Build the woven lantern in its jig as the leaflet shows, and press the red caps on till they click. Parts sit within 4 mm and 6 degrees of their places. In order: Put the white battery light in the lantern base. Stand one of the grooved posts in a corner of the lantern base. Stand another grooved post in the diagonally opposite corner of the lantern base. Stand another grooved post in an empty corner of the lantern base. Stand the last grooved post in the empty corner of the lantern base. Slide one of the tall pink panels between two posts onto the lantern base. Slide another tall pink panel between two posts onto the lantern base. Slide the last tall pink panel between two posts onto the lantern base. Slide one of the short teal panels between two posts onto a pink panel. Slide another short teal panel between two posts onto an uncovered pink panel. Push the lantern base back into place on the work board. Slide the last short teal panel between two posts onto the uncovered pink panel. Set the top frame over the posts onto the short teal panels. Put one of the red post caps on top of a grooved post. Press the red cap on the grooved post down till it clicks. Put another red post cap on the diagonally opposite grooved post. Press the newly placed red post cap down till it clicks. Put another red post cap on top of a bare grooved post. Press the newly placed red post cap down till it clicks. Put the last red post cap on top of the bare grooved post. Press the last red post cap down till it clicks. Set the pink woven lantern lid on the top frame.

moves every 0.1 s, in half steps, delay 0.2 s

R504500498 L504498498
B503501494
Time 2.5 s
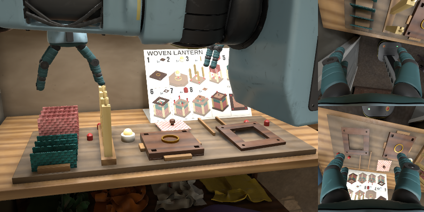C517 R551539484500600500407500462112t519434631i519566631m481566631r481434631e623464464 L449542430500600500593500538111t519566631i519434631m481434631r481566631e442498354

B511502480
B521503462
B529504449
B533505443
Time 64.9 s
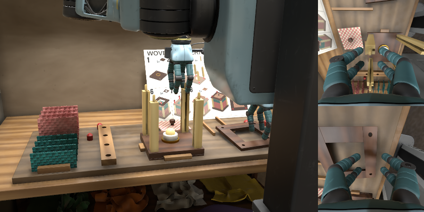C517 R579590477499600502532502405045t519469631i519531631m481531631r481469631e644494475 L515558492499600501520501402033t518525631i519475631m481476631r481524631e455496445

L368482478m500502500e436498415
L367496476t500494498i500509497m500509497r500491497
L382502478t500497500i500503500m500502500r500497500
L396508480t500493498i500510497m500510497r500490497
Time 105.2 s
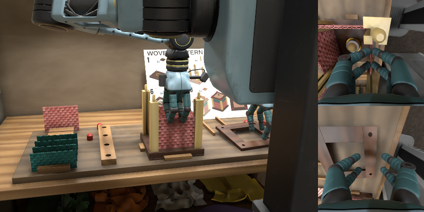C517 R579590477499600502532502405045t519469631i519531631m481531631r481469631e643493476 L511575460500600498523498403000t518509629i519494628m481493629r481508628e444502431

Lt500494497i500509496m500511494r500488494
Lt500498499i500503499m500504498r500496498
Lt500501500i500499500m500499500r500501500
Lt500502500i500498500m500498500r500502500
Lm500499500
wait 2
L500476500
L498450501t500501500i500499500m500499500r500501500
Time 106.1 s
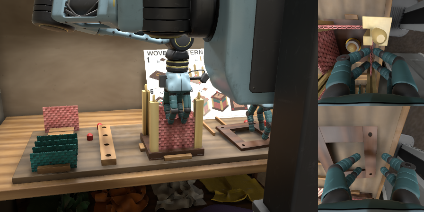C517 R579590477499600502532502405045t519469631i519531631m481531631r481469631e643493476 L512575460500600498523498403003t518511629i519491628m481491629r481510629e444502431

L487414506
L473388513
L453382522t500502501i500496501m500496501r500502501
L437394530t500503502i500495502m500495502r500504502
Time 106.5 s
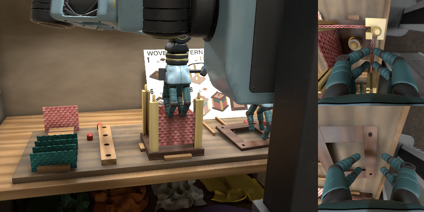C517 R579590477499600502532502405045t519469631i519531631m481531631r481469631e643493476 L511568460500600498522498403004t518512629i519491628m481490629r481511629e443500430

L426430535t500504502i500494502m500494502r500505502
L418466538500500500500i500495502
L402498546t500502501r500503501
L386516553
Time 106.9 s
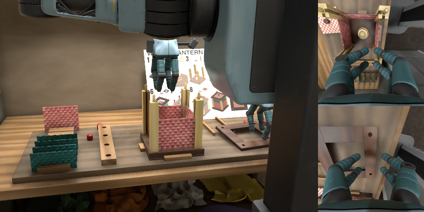C517 R579590477499600502532502405045t519469631i519531631m481531631r481469631e643493476 L502551465500600498523498403011t518514630i519487630m481486630r481514630e439495422

L373524559t500501500m500499500e487512462
L368528562i500499500e493504477
L366528562m500499500r500501500e495504485
L365528565503502501500
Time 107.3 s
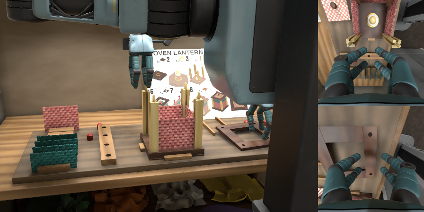C517 R579590477499600502532502405045t519469631i519531631m481531631r481469631e643493476 L484552474501600498522498403016t518516631i519484631m481484631r481516631e436497414

L365528565
L365530565
L364530563
L364530563
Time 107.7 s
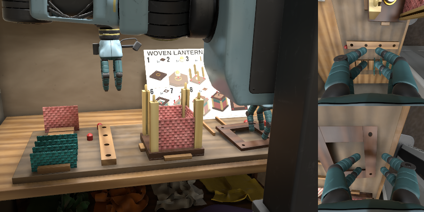C517 R579590477499600502532503405045t519469631i519531631m481531631r481469631e644493475 L462557485502600498522498402017t518517631i519483631m481483631r481517631e436498413

L365530565
L368530563
L374530561
L387532555504502505500
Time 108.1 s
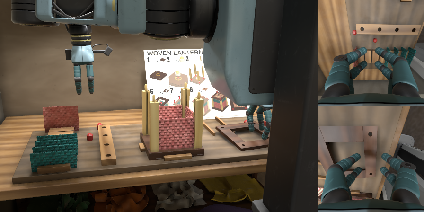C517 R579590477499600502532503405045t519469631i519531631m481531631r481469631e644493475 L439562496502600498522498402017t518517631i519483631m481483631r481517631e438500420

L419538540
L453542522
L481532507502500504500
L494518501
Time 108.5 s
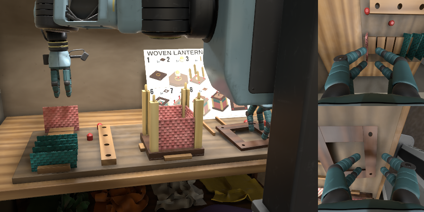C517 R579590477499600502532502405045t519469631i519531631m481531631r481469631e644493475 L420568505502600499521499402017t518517631i519483631m481483631r481517631e445503434

hold
hold
hold
L504498498
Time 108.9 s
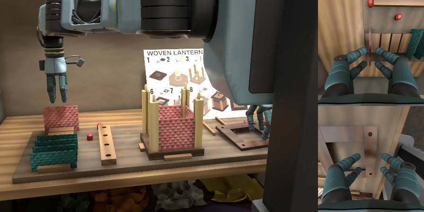C517 R579590477499600502532502405045t519469631i519531631m481531631r481469631e644493475 L417572506501600500521499402017t518517631i519483631m481483631r481517631e448506437

hold
hold
L505496497
hold
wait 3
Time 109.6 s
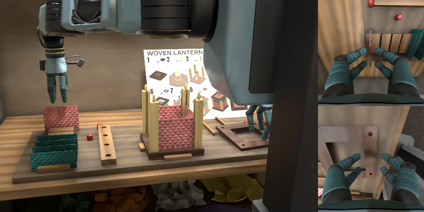C517 R579590477499600502532502405045t519469631i519531631m481531631r481469631e644493475 L417572506501600500521500402017t518517631i519483631m481483631r481517631e448506437

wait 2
L504516500
L505534502501500502500
L507544501t500496499i500506498m500506498r500494498
L504540500t500498500i500502500m500502500r500498500e514514516
L504528498t500495499i500508498m500508498r500492498
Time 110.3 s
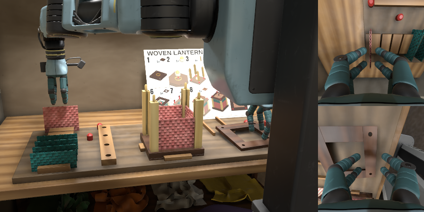C517 R579590477499600502532502405045t519469631i519531631m481531631r481469631e644493475 L418574507500600500521500402017t518517631i519483631m481483631r481517631e448507438

Lt500501501i500498501m500499501r500502501
Lt500496499i500507498m500507498r500493498
Lt500497501i500502501m500502501r500498501
hold
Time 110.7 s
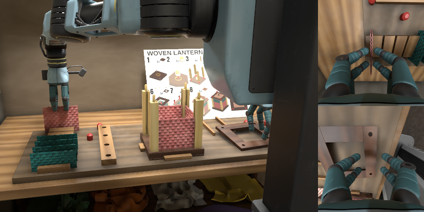C517 R579590477499600502532502405045t519469631i519531631m481531631r481469631e644493475 L418580507500600500521500402009t518513630i519488630m481488630r481512630e450509439

Lt500497501i500501502m500502502r500499502
Lt500495500i500503501m500503501r500497501
Lt500495500i500504500m500504500r500496500
Lt500499500i500505500m500501500r500495500
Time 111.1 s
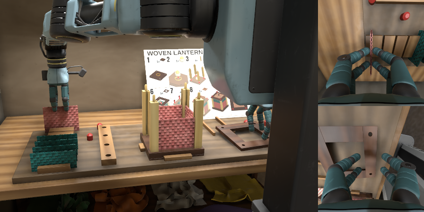C517 R579590477499600502532502405045t519469631i519531631m481531631r481469631e644493475 L418580507500600500521500402004t518510631i519490631m481490631r481510631e450509439

Lt500496498i500506497m500506497r500495497
Lt500491495i500514493m500515493r500487493
Lt500485492i500521488m500522488r500480488
Lt500485492i500522487m500523487r500479488
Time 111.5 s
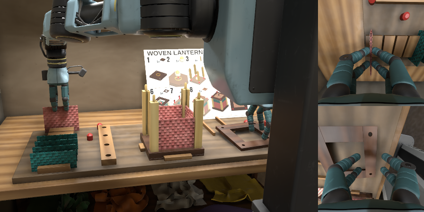C517 R579590477499600502532502405045t519469631i519531631m481531631r481469631e644493475 L418580507500600500521500402001t518509632i519491632m481491632r481508632e450509439

Lm500522488
hold
Li500521488
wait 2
L506476495500502500500
L512452492500506500500
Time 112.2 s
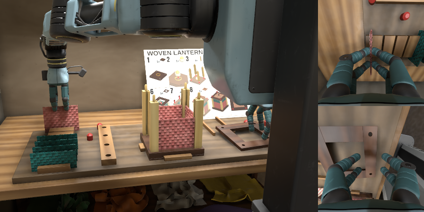C517 R579590477499600502532502405045t519469631i519531631m481531631r481469631e644493475 L418580507500600500521500402000t518507630i519493631m481493631r481507630e450509439

L537428480500522500500
L568418466500540500500
L597416453500556500500
L613420443500566500500
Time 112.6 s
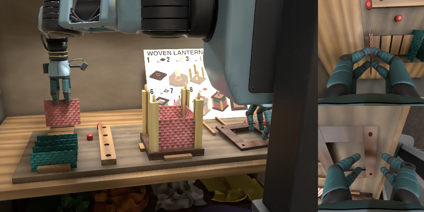C517 R579590477499600502532502405045t519469631i519531631m481531631r481469631e644493475 L421573506500600500514500401000t518507630i519493631m481493631r481507630e447505435

L622424441499572498500
L624426440499574498500
L626428439497574499500e485480454
L626428439497574499500e490482469
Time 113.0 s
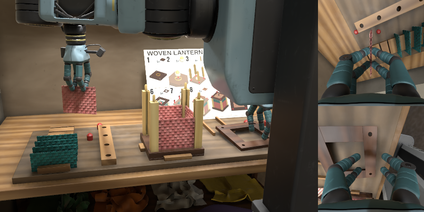C517 R579590477499600502532502405045t519469631i519531631m481531631r481469631e644493475 L439560497499600501478501403000t518507630i519493631m481493631r481507630e439500421

L625428437497576499500e495482480
L623428438497576499500e498480486
L623428438497576499500
L624428440497574499500
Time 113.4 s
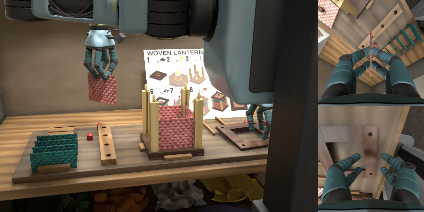C517 R579590477499600502532502405045t519469631i519531631m481531631r481469631e643493476 L459548488499600501439500421000t518507630i519493631m481493631r481507630e436497414

L624430440497574499500
L621434442497572499500
L603444447497562499500
L584460457496550497500
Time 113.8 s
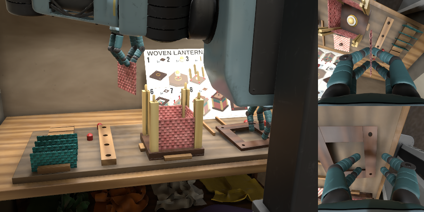C517 R579590477499600502532502405045t519469631i519531631m481531631r481469631e644494475 L479536478499600501412500452000t518507630i519493631m481493631r481507630e437493414

L557490471498534496500
L534516484499520498500
L515524491499510498500
hold
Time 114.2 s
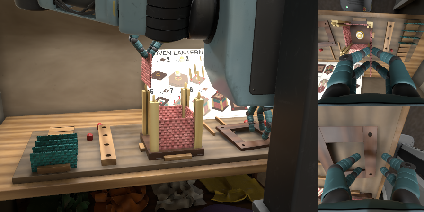C517 R579590477499600502532502405045t519469631i519531631m481531631r481469631e644494475 L492531472500600501403500478000t518507630i519493631m481493631r481507630e439490418

L503506496
hold
hold
hold
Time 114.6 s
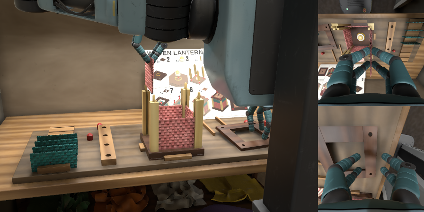C517 R579590477499600502532502405045t519469631i519531631m481531631r481469631e644494475 L493534471500600500402500480000t518507630i519493631m481493631r481507630e439491419

hold
hold
L499500498
hold
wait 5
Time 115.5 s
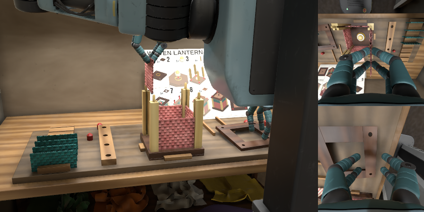C517 R579590477499600502532502405045t519469631i519531631m481531631r481469631e644494475 L493534471500600500402500480000t518507630i519493631m481493631r481507630e439491418

L502500499
L504504498
L504510498
L505512497
L505512497t500487494i500522487r500480489
L504512498
L504512498
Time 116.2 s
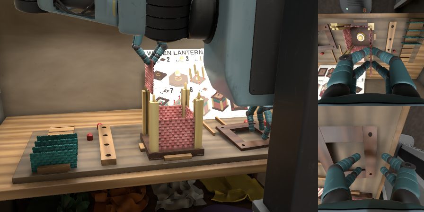C517 R579590477499600502532502405045t519469631i519531631m481531631r481469631e644494475 L493536471500600500402500480000t518507630i519493631m481493631r481507630e439492419

L502512499
L501512497
L501512497
L501512497
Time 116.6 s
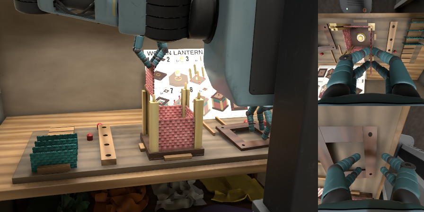C517 R579590477499600502532502405045t519469631i519531631m481531631r481469631e644494475 L493538472500600500402500480000t518507631i519493631m481493631r481507630e439492419

L503512496
L504510498
hold
L501502497
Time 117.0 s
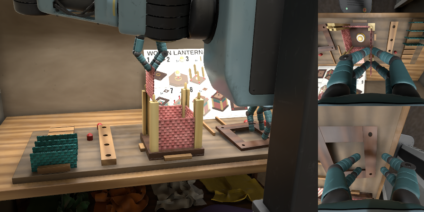C517 R579590477499600502532502405045t519469631i519531631m481531631r481469631e644494475 L493540471500600500402500480000t518507631i519493631m481493631r481507630e438493419

hold
hold
hold
L501516497
L499534498
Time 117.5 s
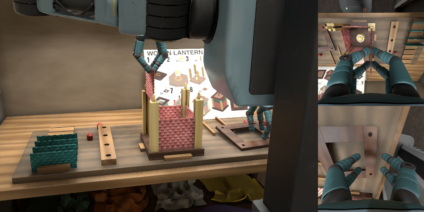C517 R579590477499600502532502405045t519469631i519531631m481531631r481469631e644494475 L493541471500600500402500480000t518507631i519493631m481493631r481507630e438493419

L499552498501500497500e498510496
L499566498
L498578496
L500588496
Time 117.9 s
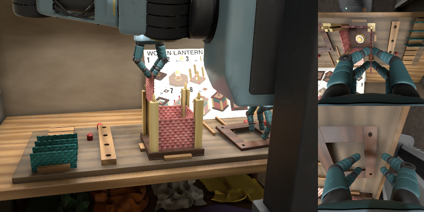C517 R579590477499600502532502405045t519469631i519531631m481531631r481469631e644494475 L493545471501600500402501480000t518507631i519493631m481493631r481507630e438495418

L501592497
L501592497
L501584497
L501572497
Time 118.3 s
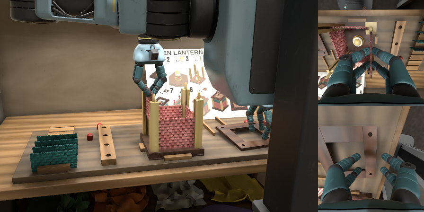C517 R579590477499600502532502405045t519469631i519531631m481531631r481469631e644494475 L493560471502600500402502480000t518507631i519493631m481493631r481507630e438498418

L501552497
L501534497
L501518497
hold
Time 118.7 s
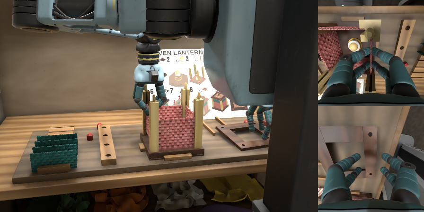C517 R579590477499600502532502405045t519469631i519531631m481531631r481469631e644494475 L493572471502600500402502480000t518507631i519493631m481493631r481507630e438502419

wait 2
Lt500490495i500517491m500517491r500485492
Lt500497499i500506498m500506498r500495498
Lt500501500i500499500m500499500r500501500
Lt500503500i500497500m500497500r500503500
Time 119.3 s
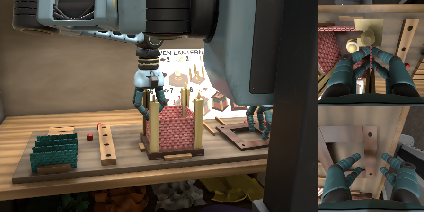C517 R579590477499600502532502405045t519469631i519531631m481531631r481469631e644494475 L493575471502600501402502480000t518508631i519492631m481493631r481508631e438503419

Lt500505500i500495500m500495500r500505500
Lt500507500i500493500m500493500r500507500
Lm500494500r500505500
Lt500503500i500496500
Li500499500
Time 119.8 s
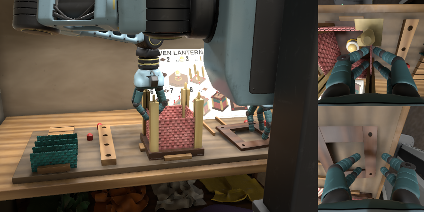C517 R579590477499600502532502405045t519469631i519531631m481531631r481469631e644494475 L493575471502600501402502480011t518514631i519487631m481487631r481514631e438503419

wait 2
L501478497
L497460495500498500500t500502500i500498500m500499500r500502500
L483452488500486500500
L465458477498472501500t500501500
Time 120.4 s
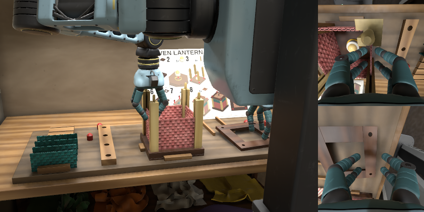C517 R579590477499600502532502405045t519469631i519531631m481531631r481469631e644494475 L493574471502600501402502480015t518516631i519485631m481484631r481515631e438503419

L445472468498458501500
L430490460498448501500
L410506449498434501500
L393516442498422501500
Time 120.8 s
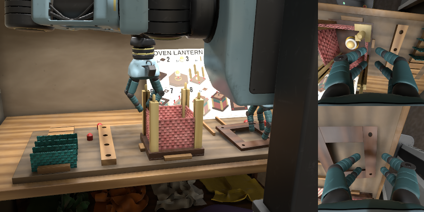C517 R579590477499600502532502405045t519469631i519531631m481531631r481469631e644494475 L488567469502600501405502468018t518517631i519483631m481483631r481517631e436502413

L384520435498412501500
L378520431498408501500
L377522429499406503500
L377522429499406503500e524508392
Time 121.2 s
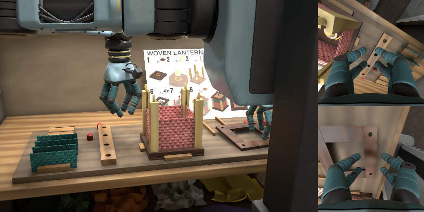C517 R579590477499600502532502405045t519469631i519531631m481531631r481469631e644494475 L472569460502600500426502432018t518517631i519483631m481483631r481517631e433503394

L377522429499408503500e528510403
L378522431499408503500e528510418
L389526437499416503500e525508440
L404528445499428503500e520508458
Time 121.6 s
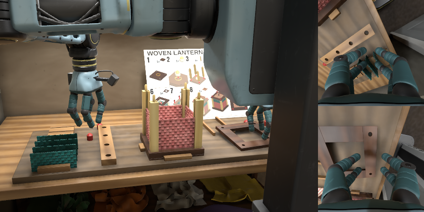C517 R579590477499600502532502405045t519469631i519531631m481531631r481469631e644494475 L451573449501600501472501404018t518517631i519483631m481483631r481517631e437504374

L434534462499450503500
L462536476499470503500
L486528489
L496516495
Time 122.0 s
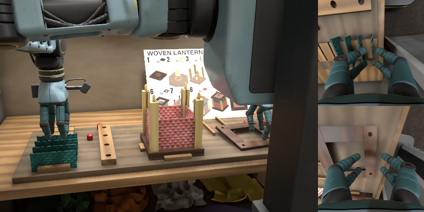C517 R579590477499600502532502405045t519469631i519531631m481531631r481469631e643493476 L434578440501600501514500401018t518517631i519483631m481483631r481517631e440506365

hold
L501500497500500500500
hold
hold
